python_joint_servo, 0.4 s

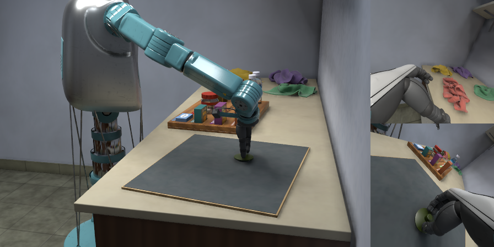R joints 43 77 -65 44 142 -72 -113, 347 -607 37, 0 0 -100, 52 86 1, 30, tips 15 24 125, 24 69 126, 6 69 125. L joints -32 48 35 136 26 -50 105, 428 429 218, 71 -41 -57, -50 -87 0, 91, tips 15 6 124, 21 -99 125, 4 -100 125. Torso joints 324. Base. Camera -186 -1720 484, 28 92 -28, 95 -30 -2
right.servo_j([0.744, 1.337, -1.142, 0.774, 2.486, -1.265, -1.967])
right.gripper.move(0.030)
right.move_thumb(0.015, 0.024, 0.125)
right.move_index(0.024, 0.069, 0.126)
right.move_middle(0.006, 0.069, 0.125)
left.servo_j([-0.563, 0.841, 0.610, 2.375, 0.447, -0.874, 1.827])
left.gripper.move(0.091)
left.move_thumb(0.015, 0.006, 0.124)
left.move_index(0.021, -0.099, 0.125)
left.move_middle(0.004, -0.100, 0.125)
torso.move(0.324)
base.move(0.000, 0.000, 0.000)

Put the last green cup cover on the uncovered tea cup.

right.servo_j([0.745, 1.338, -1.142, 0.775, 2.485, -1.264, -1.966])
right.gripper.move(0.016)
right.move_thumb(0.015, 0.030, 0.125)
right.move_index(0.024, 0.060, 0.126)
right.move_middle(0.006, 0.063, 0.126)
left.move_thumb(0.014, 0.006, 0.124)
left.move_index(0.021, -0.100, 0.125)
